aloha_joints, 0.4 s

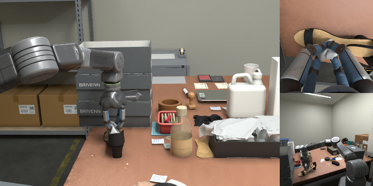R joints -128 -65 -108 86 117 -75 13, 566 -88 60, 0 0 -100, -97 -23 0, 2, tips 0 -8 149, 9 -1 149, 0 10 149, -11 1 149. Camera -157 -1075 578, 62 72 -30, 75 -66 -3
[-2.231, -1.142, -1.890, 1.505, 2.036, -1.312, 0.226, 0.01, 0.000, -0.008, 0.149, 0.009, -0.001, 0.149, 0.000, 0.010, 0.149, -0.011, 0.001, 0.149]

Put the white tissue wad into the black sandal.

[-2.261, -1.162, -1.915, 1.490, 2.023, -1.290, 0.231, 0.00, 0.000, 0.006, 0.141, -0.010, 0.000, 0.138, 0.000, -0.010, 0.138, 0.010, 0.000, 0.138]
